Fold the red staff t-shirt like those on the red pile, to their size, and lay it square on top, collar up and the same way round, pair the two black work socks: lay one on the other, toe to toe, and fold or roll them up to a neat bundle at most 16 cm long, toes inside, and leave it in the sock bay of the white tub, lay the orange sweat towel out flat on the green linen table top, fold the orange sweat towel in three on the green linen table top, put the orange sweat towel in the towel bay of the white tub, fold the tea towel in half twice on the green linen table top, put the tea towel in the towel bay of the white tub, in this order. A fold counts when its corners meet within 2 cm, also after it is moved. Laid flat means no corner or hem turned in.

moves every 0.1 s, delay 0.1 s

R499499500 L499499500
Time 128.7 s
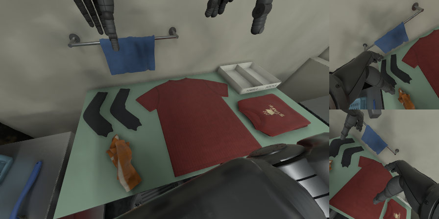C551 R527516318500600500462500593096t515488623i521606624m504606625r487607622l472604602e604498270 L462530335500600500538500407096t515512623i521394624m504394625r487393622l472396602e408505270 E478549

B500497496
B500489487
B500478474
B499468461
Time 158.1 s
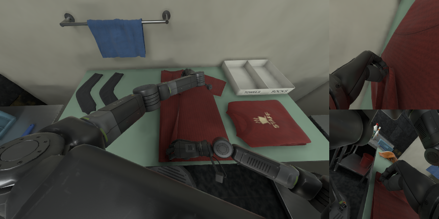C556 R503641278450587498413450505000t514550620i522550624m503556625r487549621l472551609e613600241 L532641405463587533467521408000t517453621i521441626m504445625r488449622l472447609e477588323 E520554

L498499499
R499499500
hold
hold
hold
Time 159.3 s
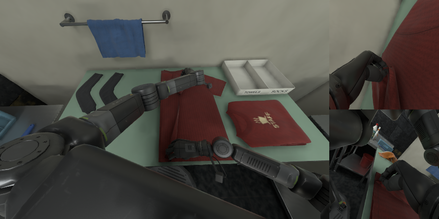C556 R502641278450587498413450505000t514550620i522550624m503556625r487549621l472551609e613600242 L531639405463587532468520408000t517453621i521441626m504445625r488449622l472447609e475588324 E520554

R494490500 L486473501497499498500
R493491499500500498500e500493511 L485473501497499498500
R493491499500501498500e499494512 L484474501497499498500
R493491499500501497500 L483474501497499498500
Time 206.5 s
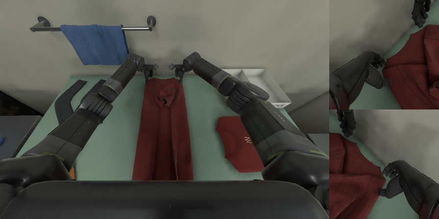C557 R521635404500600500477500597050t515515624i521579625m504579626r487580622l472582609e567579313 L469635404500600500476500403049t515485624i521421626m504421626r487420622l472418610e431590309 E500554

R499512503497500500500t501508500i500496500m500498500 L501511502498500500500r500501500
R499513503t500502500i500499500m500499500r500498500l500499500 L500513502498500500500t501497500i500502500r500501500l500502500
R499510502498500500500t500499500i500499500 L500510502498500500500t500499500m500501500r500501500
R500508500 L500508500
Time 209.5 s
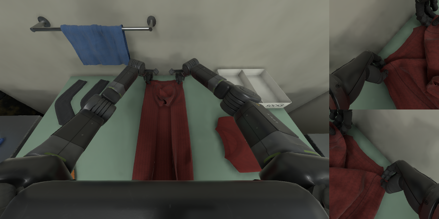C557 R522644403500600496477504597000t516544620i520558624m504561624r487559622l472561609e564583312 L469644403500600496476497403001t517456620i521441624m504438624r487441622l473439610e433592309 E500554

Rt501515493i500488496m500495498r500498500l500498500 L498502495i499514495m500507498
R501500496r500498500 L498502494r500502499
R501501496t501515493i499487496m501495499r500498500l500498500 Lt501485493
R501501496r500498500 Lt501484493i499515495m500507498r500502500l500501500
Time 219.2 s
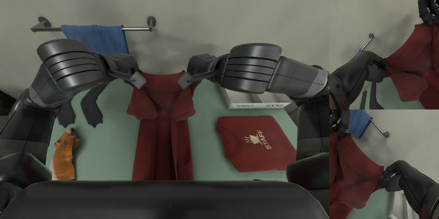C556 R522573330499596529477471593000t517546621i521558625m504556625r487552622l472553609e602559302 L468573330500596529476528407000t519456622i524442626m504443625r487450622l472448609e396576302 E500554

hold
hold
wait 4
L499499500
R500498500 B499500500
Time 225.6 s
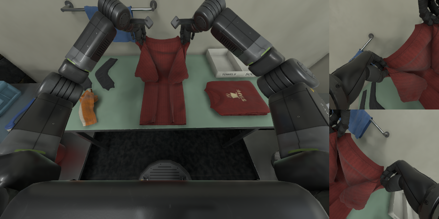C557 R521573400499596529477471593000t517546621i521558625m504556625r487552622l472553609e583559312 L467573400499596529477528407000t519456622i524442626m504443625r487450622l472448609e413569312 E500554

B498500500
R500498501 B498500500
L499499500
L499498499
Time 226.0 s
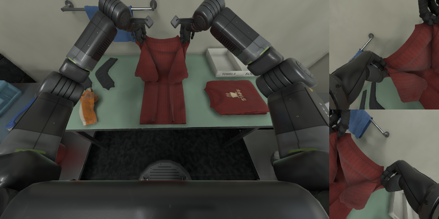C557 R521573401499596529477471593000t517546621i521558625m504556625r487552622l472553609e582558313 L467573401499596529477528407000t519456622i524442626m504443625r487450622l472448609e414569312 E500554

hold
hold
hold
hold
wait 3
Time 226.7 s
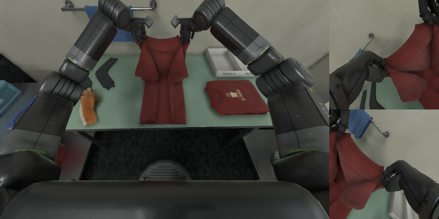C557 R521573401499596529477471593000t517546621i521558625m504556625r487552622l472553609e582558313 L467573402499596529477528407000t519456622i524442626m504443625r487450622l472448609e414569312 E500554

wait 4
R500500496 L500501496
R500503492501500500500 L500504492501500500500
R500509486502500500500 L500509486502500500500
R499513480503500500500 L500512481503500500500
R499516476503500500500 L499516477503500500500
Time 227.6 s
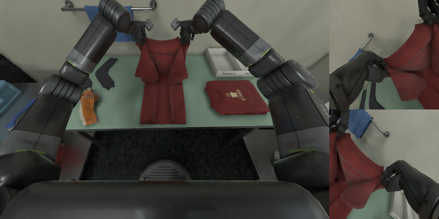C557 R521575399499595531477470593000t517546621i521558625m504556625r487552622l472553609e584560312 L467575399499595530477529407000t519456622i524442626m504443625r487450622l472448609e412571311 E500554

R499518474503500500500 L500518474503500500500
R500520474503500500500 L500520473504500500500
R499520474504500500500 L500520473504500500500
R499520474504500500500 L500520474503500500500
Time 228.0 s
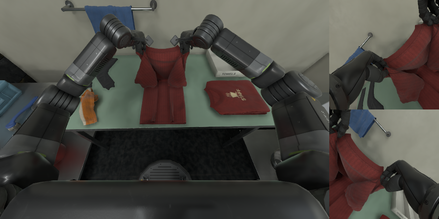C557 R520582390499594535477466591000t517546621i521558625m504556625r487552622l472553609e590566308 L467582391499594535477534409000t519456622i524442626m504443625r487450622l472448609e406579306 E500554

R499520474504500500500 L499520474503500500500
R500520474503500500500e513513489 L500520474503500501500
R500520474503500500500e512511489 L500520474504500501500
R500520474503500500500 L500520474504500500500
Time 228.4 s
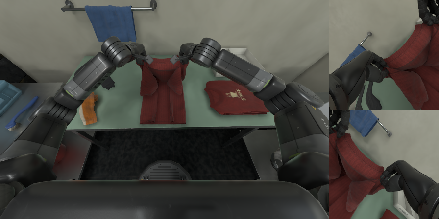C557 R520590381499592540477461589000t517546621i521558625m504556625r487552622l472553609e595572304 L467590381499592539477538410000t519456622i524442626m504443625r487450622l472448609e400586300 E500554

R499521474503499500500 L500520474504500500500
R500521474504500500500 L499521474503500500500
R500520475504500500500 L500520475503500500500e488512482
R500520475503500500500 L500521475503500500500
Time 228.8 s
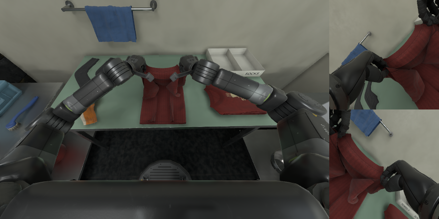C557 R520598371499590544477457587000t517546621i521558625m504556625r487552622l472553609e599578299 L467598372499590544477543413000t519456622i524442626m504443625r487450622l472448609e396593293 E500554

R500521475503500500500 L500521475504500500500
R499521475503500500500 L500521475504500500500
R499522475504500500500 L500521475503500500500
R500521475504500500500 L500521475503500500500
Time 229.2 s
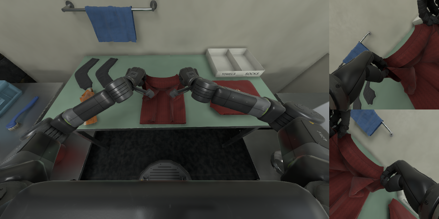C556 R520606362499588548477453585000t517546621i521558625m504556625r487552622l472553609e602585294 L467606363499588548477547415000t518456622i524442626m504443625r487450622l472448609e392598286 E500554

R500521475503500500500 L500521475503500500500
R500521475503500500500e504513488 L500521475504500501500
R500521476503500500500 L499521475504500501500
R500522476503500500500 L499522476503500500500
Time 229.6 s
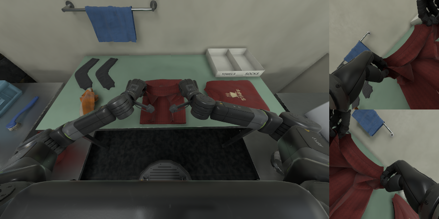C556 R520615353499585552477449583000t517546621i521558625m504556625r487552622l472553609e604591289 L467615353499585552476551417000t518456622i524442626m504443625r487450622l472448609e390604277 E500554

R500522476503500500500 L500522476503500500500e494508478
R499521475504500500500 L500522476503500500500
R499522476504500500500 L500522476504500500500
R500523476503500500500 L500522476503500500500
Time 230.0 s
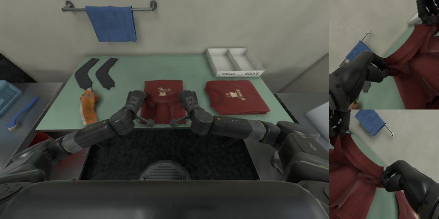C556 R520623344498583556477445580000t517546621i521558625m504556625r487552622l472553609e605597283 L466623345499583556476554419000t518456622i524442626m504443625r487450622l472448609e388607269 E500554

R500522477503500500500 L500522477503500500500
R500521478503500500500e501511486 L500520478503500500500
R500519480503500500500e500510488 L500519480503500500500
R500515485502500500500 L500515485
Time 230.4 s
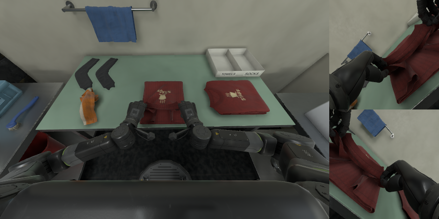C556 R520632336498580560477442578000t517546621i521558625m504556625r487552622l472553609e605602277 L466632336499580560476558422000t518455622i524442626m504443625r487450622l472448609e387611260 E500554

R500509491 L499510491501500500500
R500504497 L500504496
hold
R500500500500500500500
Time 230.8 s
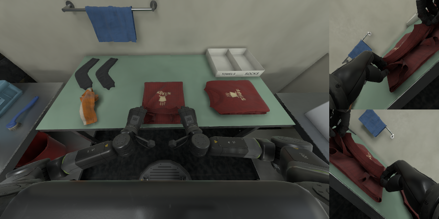C556 R520636332498579561477440577000t517546621i521558625m504556625r487552622l472553609e605604274 L466636332499579561476559423000t518455622i524442626m504443625r487450622l472448609e386612256 E500554

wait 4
R501500501 L500500501
R501500502
hold
hold
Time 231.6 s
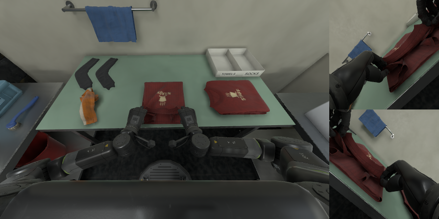C556 R520636332498579561477440577000t517546621i521558625m504556625r487552622l472553609e605604274 L467636332499579561476559423000t518455622i524442626m504443625r487450622l472448609e386612256 E500554

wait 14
R500502498 L500502498
R500504495 L499504495
R500506490 L499506491
R501507488 L499507488t500479490
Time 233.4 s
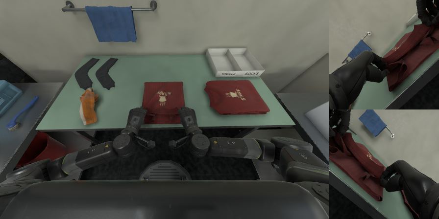C556 R520637331498579561477440577000t517546621i521558625m504556625r487552622l472553609e605605274 L466637331499579561476559423000t518455622i524442626m504443625r487450622l472448609e386612255 E500554

R501505489499500500500t501513494i499487495m500495497r500501500l500501500 L500505489498500500500t499486494i496514495m501507497r500498500l500498500e498499497
R501502493497500500500t499499500i499495498m500500499r500505500l500506500 L500501492497500500500t498499500i497506498m500502499r500494500l500494500
R500499496496500500500t498490503i500501500m500503500r500507500l500507500 L500499496496500500500t497509502i498499499m500497500r500490500l501493500
R500499498496500500500t498488503m500504501r500507500 L500499497496500500500t497509502i499500499m500498500r501493500l500494500
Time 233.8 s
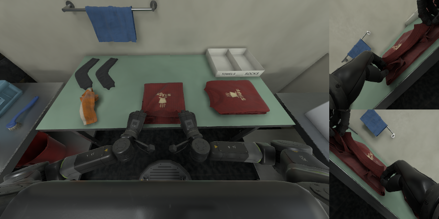C556 R520639327498580560477441578000t517545621i521558625m504556625r487554622l472555609e605606272 L466639327499580560476558422000t517456622i522442626m504443626r487448622l472446609e385612253 E500554

R500498497496500500500t499486503i500505500m500506501r500508500l500506500 L500499498495500500500t497513502i500495500m500494500r501493500l500493500
R500498497496500499500t500494501i500503500m500503500r500504500l500504500 L501498497495500500500t499506501i500497500m500498500r500498500l500496500
R500498496495500499500t500495500i500505500m500504500r500504500l500505500 L500498495494500500500t500506500i500494500m500495500r500495500l500493500
R500499494493500500500t500499500i500502500m500502500r500501500 L500499491492500500500t501501500i500498500m500499500r500498500l500497500
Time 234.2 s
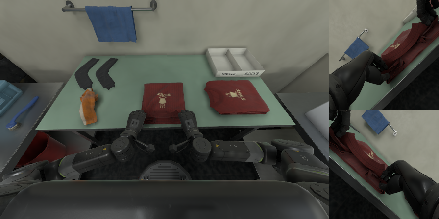C556 R520639326498583556477445581015t515531625i521561625m504562625r487563622l472563609e606605272 L466639326499584555476553419015t514469625i521439625m504438625r488439622l472437609e385612254 E500554

R501500488490500500500t500496500i500504500m500504500r500504500l500505500e502496503 L500500483488500500500t500504500i500495500m500495500r500494500l500495500
R501500481488500500500t500498500i500502500m500502500r500502500l500502500e502496503 L501500476486500500500t500502500i500498500m500498500r500498500l500498500
R501501476486500500500t500496500i500504500m500504500r500505500l500504500 L501501475485500500500t500505500i500495500m500495500r500495500l500495500
R501501476485500500500t500498500i500502500m500502500r500502500l501502500 L500500478485500500500t500502500i500498500m500498500r500499500l500498500
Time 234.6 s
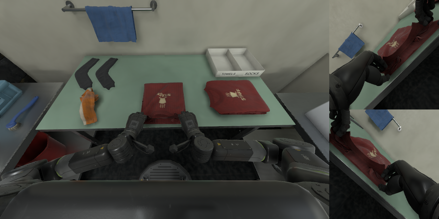C556 R520639322499588547477454585021t515529625i521565625m504565625r487565622l472568609e606604273 L466639321499589545476543413021t515471625i521435625m504435625r488434622l472432609e385611255 E500554

R501500482486500499500t500495500i500505500m500505500r500505500l501505500 L499497488486500500500t500505500i500495500m500495500r500494500l500495500
R501497490487500499500t500498500i500502500m500502500r500501500l500502500 L497493497487500500500t500502500i500499500m500498500r500498500l500498500
R503491499488500499500t500495500i500505500m500505500r500505500l500505500 L495486504488500500500t500506500i500494500m500494500r500494500l500494500
R507485505489500500500t500498500i500502500m500502500r500502500l500502500 L492481507489500500500t500502500i500498500m500498500r500499500l500498500
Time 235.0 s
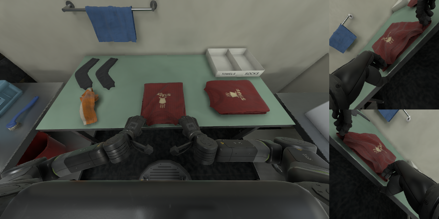C556 R520639313499596529476472593030t515524625i521570625m504570625r487570622l473572610e606603274 L466638313499597526476525406031t515476625i521430625m504430625r488429622l472427609e385610257 E500554

R509482508490500500500t500494500i500505500m500505500r500505500l500505500 L491479509492500500500t500505500i500495500m500495500r500495500l500495500
R510481508491500500500t500498500i500502500m500502500r500502500l500502500 L491481510493500500500t500502500i500499500m500499500r500499500l500499500e494485517
R509482509494500500500t500496500i500504500m500504500r500504500l500504500 L492484511495500500500t500505500i500496500m500496500r500496500l500496500
R508484511496500500500i500502500m500502500r500502500l500502500 L492485513496500500500t500502500i500498500m500499500r500499500l500499500
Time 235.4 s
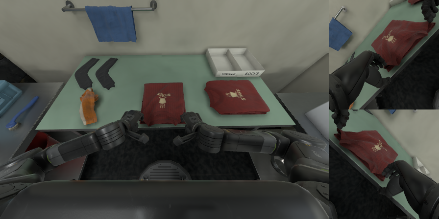C556 R523633314500599515477485596039t514520625i521574625m504574625r487575622l472577610e608598277 L463631315500599514476513404040t515481625i521426625m504425626r488425622l472423609e383606264 E500554

R508486513496500500500t501496500i500503500m500503500r500503500l500503500 L492486516496500500500t501504500i500496500m500496500r500496500l500496500
R508487515496500500500t501498500 L492486518496500499500t501502500i500498500m500498500r500498500l500498500
R508486517497500500500t500497500i500503500m500503500r500503500l500503500e506483508 L492486521497499499500t500503500i500497500m500496500r500496500l500496500
R508487519497500500500t500498500e505484507 L492487523497500500500m500498500r500498500l500498500
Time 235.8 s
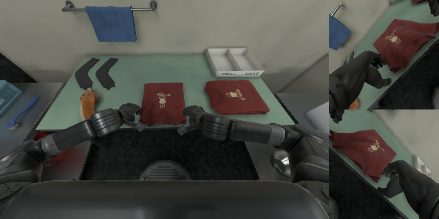C556 R527628319500600510476491597046t515517624i521577625m504577625r487578622l472580610e611592280 L460626321500600508476508403047t515484625i521422625m504422626r487422622l472420609e382601268 E500554

R508488521497500500500t500497500i500503500m500502500r500503500l500502500e504485506 L492487525497500500500t500503500i500497500m500497500r500497500l500497500
R507488522497500500500m500502500l500502500 L492488526497500500500
R508489524497500500500t500497500i500502500m500502500r500502500l500502500 L492490527497500500500t500503500i500497500m500498500r500497500l500498500
R508489526497500500500i500502500m500502500r500502500l500502500 L493491526497500500500
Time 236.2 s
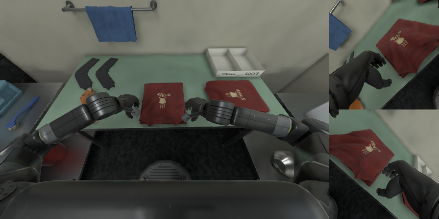C556 R529624325500600506476494597051t515514625i521580625m504580625r487580622l472582610e612586282 L457622328500600504476504403052t515487625i521420625m504419626r487419622l472417609e382597273 E500554

R507490526497500500500t500498500i500502500m500502500l500502500 L495493520m500499500l501499500
R506491524497500500500m500502500r500502500 L496495512499500500500
R504494518t500499500i500501500 L498498505499500500500
R503496512
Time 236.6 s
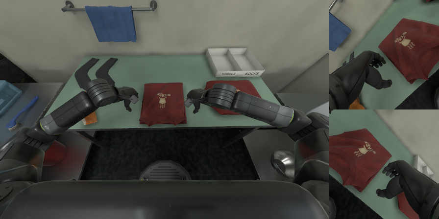C556 R532620336500600501476499597056t515512625i521582625m504582625r487583622l472585610e612583284 L454619338500600500476500403056t515489625i521417625m504418626r487417622l473415609e383595277 E500554

L500499500
hold
hold
L500499499
hold
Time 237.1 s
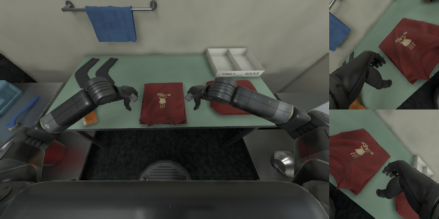C556 R533619339500600500476500597057t515511625i521583625m504583625r487584622l472585610e612582285 L454619338500600500476500403056t515489625i521417625m504418626r487417622l473415609e383595277 E500554

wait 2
L500499498
hold
R500499499
hold
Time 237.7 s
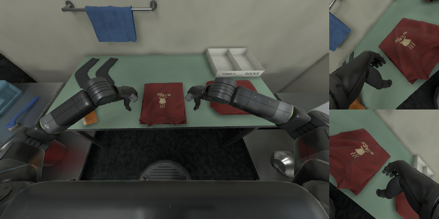C556 R533619339500600500476500597057t515511625i521583625m504583625r487584622l472585610e612582285 L454619338500600500476500403056t515489625i521417625m504418626r487417622l473415609e383595277 E500554

hold
R499499507499500500500 L502499507
R498499516 L504499516499499500500
R495499533498500500500 L508500532498499500500
R493501546497500500500m500499500r500499500 L510501545497499500500
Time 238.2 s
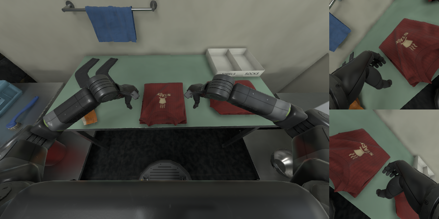C556 R533619343500600499476501597057t515511625i521583625m504583625r487584622l472585610e611583287 L455619342500600499477499403056t515489625i521417625m504418626r487417622l473415609e384596279 E500554

R491502556496500500500e472496529 L513501555497499500500
R490502558496500500500t500501500i500499500l500499500 L514502557496498500500t500499500i500501500r500501500l500501500
R490502556497500500500 L514503556496498500500
R489503553497500500500 L513504553497498500500m500501500
